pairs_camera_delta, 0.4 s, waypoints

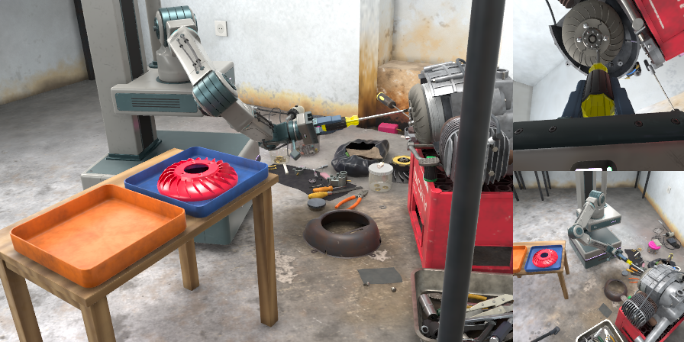R 253 -149 1680, 96 -17 -21, 27 51 82, 31. Base. Camera 952, -6 -91 -42

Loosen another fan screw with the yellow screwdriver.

position x=+2 y=+2 z=+1 rotation rx=-49.3 ry=+8.5 rz=+11.6 grip=-10 | base forward=+0 left=+0 turn_left=+0.0
